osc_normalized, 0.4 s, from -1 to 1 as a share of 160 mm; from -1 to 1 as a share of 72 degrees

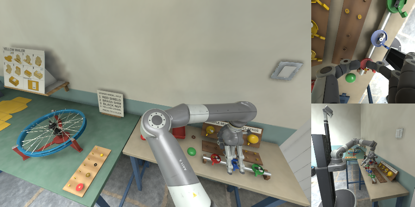R 480 -111 93, -9 -2 -100, -97 -24 9, 13, tips 0 -19 158, 30 120 161, 0 17 161, -30 121 160. Base. Camera 24 176 735, 76 17 -62, 22 -98 0

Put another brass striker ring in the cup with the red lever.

[0.291, -0.452, -0.026, 0.001, 0.004, 0.388, 0.82, 0.000, 0.000, 0.000, 0.000, 0.005, -0.008, 0.000, 0.000, 0.000, 0.000, 0.006, 0.001, 0.000, 0.000, 0.000]
